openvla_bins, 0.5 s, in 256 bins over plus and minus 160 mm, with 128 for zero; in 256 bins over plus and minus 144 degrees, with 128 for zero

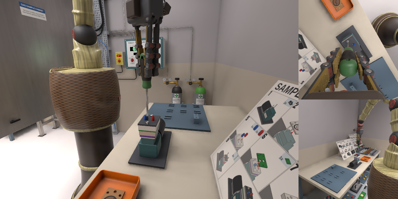R -8 -87 424, 3 96 28, -70 -18 69, 30. Camera 336, -3 -96 -28

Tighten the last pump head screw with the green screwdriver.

126 128 128 127 75 113 0
